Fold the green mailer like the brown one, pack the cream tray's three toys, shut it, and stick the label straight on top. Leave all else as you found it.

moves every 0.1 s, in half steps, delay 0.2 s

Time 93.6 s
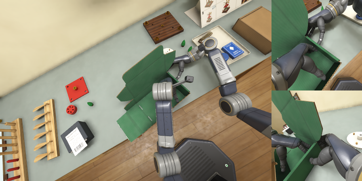C567 R517658330454548425415500552060t517511624i521586626m504587625r488588622l472590609e584655284 L519662307536591482519474405096t515514622i522401626m504394625r487394622l472396602e502647224

R509476497481522517500t500498500 L498508500t501500500i500499500r500499500
R507476497481522517500t500497500 L498510498t500498501i500497499
R501476492481522515500t501497500 L498512498t500497501r500497500
R492480487484520514500t499497500 L499514496
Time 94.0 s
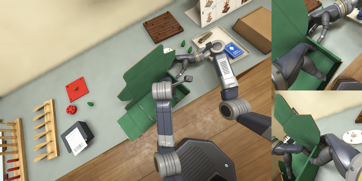C567 R519652330439533428423498564062t516510624i521587625m504587625r488588622l472590609e585659279 L519662308536592483519475405096t516515622i522400626m504394625r488395622l472396602e502647224

R475488476488512510500t499497500 L501516496i499500500r499495499
R463500468 L501518496i499500499r498495499
R468516475 L501520496i500498499r497494499
R482530485 Li500496499r497493498
